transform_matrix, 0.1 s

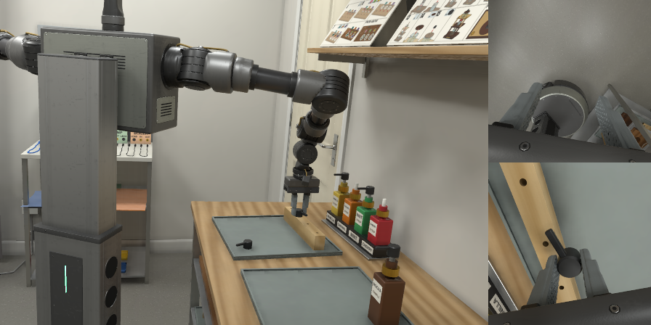R 330 -549 97, 0 0 -100, -50 87 0, 27. L 427 483 234, 0 0 -100, 70 -72 0, 68. Base. Camera -1164 -762 598, 94 26 -22, 29 -96 7
right matrix: -0.868 -0.497 0.003 0.330 -0.497 0.868 0.000 -0.549 -0.003 -0.002 -1.000 0.097; gripper: 0.027
left matrix: 0.715 0.699 0.004 0.427 0.699 -0.715 0.000 0.483 0.003 0.003 -1.000 0.234; gripper: 0.068
base: 0.000 0.000 0.000

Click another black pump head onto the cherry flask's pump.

right matrix: -0.991 -0.136 0.003 0.326 -0.136 0.991 -0.001 -0.606 -0.003 -0.002 -1.000 0.126; gripper: 0.001
left matrix: 0.714 0.700 0.004 0.427 0.700 -0.714 -0.002 0.484 0.002 0.004 -1.000 0.234
